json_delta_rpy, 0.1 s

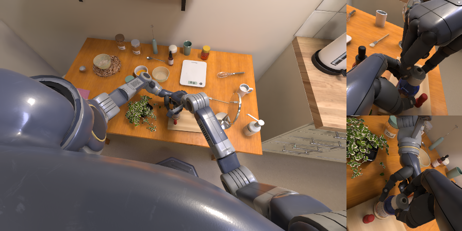R 412 137 121, -1 0 -100, 61 79 0, 14, tips 14 26 124, 15 66 125, 6 44 64, -10 41 58, -22 40 52. L 413 141 75, -60 -57 -56, -69 73 0, 38, tips 15 -19 124, 23 -71 125, 6 -72 125, -10 -43 56, -22 -42 50. Base. Head 22 66. Camera 88 24 783, 38 15 -91, 38 -93 0

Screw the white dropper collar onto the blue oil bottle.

{"right": {"position": {"x": -0.2, "y": -0.4, "z": -0.1}, "rotation": {"roll": 0.2, "pitch": 0.1, "yaw": -10.0}, "grip": 0.00}, "left": {"grip": 0.24}}
